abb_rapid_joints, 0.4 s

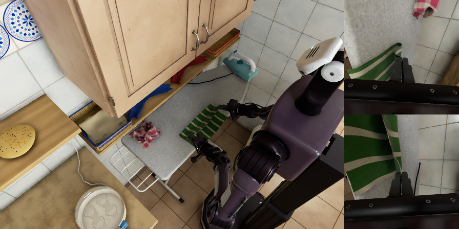R joints -9 50 -51 98 34 -14 -42, 456 -247 939, 88 10 -47, 47 0 88, 2. L joints -1 26 -62 93 41 -20 -60, 455 54 939, 87 -18 -46, 47 -1 88, 2. Torso joints 945. Base. Camera 51 623 2140, 40 -42 -81, -74 -67 -2
T_ROB_R: MoveAbsJ [-9.1,50.2,-51.0,98.4,33.7,-14.5,-42.2], vmax, fine, tool0;
T_ROB_R: g_MoveTo 1.8;
T_ROB_L: MoveAbsJ [-1.4,26.3,-62.1,92.7,40.5,-20.2,-59.7], vmax, fine, tool0;
T_ROB_L: g_MoveTo 1.8;
Set_torso [944.8];
Set_base [0.0,0.0,0.0];

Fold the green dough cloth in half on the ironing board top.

T_ROB_R: MoveAbsJ [-12.1,46.6,-54.1,92.7,41.7,-6.3,-43.8], vmax, fine, tool0;
T_ROB_R: g_MoveTo 0.4;
T_ROB_L: MoveAbsJ [-5.0,23.2,-65.8,84.3,49.1,-6.3,-60.1], vmax, fine, tool0;
T_ROB_L: g_MoveTo 0.4;
Set_base [0.0,0.1,0.0];
